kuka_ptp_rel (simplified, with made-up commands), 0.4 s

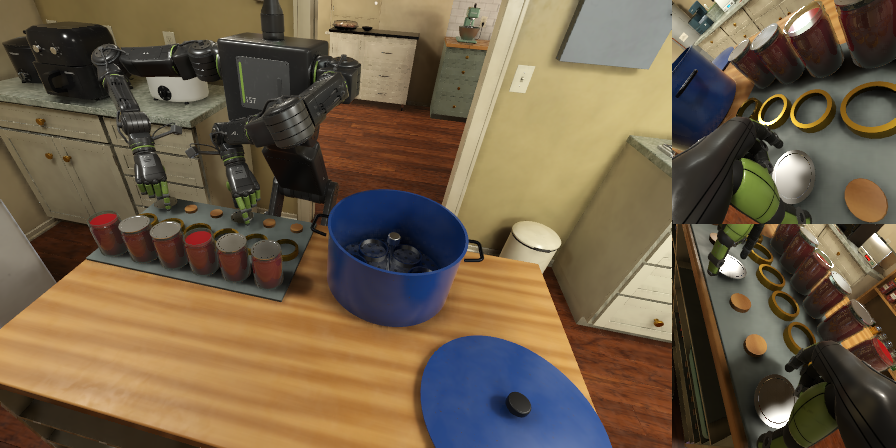R joints 71 80 -100 130 61 -34 12, 342 -233 34, -1 1 -100, 68 73 0, 56, tips 14 -1 125, 15 95 125, 6 43 74, -10 40 66, -21 39 60. L joints 87 -1 -115 115 68 -106 167, 323 14 34, 1 2 -100, -68 -73 -2, 56, tips 15 1 125, 15 -95 125, 6 -44 74, -10 -40 66, -21 -39 60. Torso joints 466. Base. Camera 995 482 596, -77 -21 -60, -30 95 5

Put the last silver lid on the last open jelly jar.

R: PTP_REL {A1 -0.63, A2 -0.12, A3 -0.36, A4 -0.35, A5 -0.98, A6 0.77, A7 0.32}
R: GRIP(55.8)
L: PTP_REL {A1 -0.67, A2 -0.32, A3 -0.60, A4 -0.48, A5 -0.63, A6 0.22, A7 0.23}
L: GRIP(55.8)
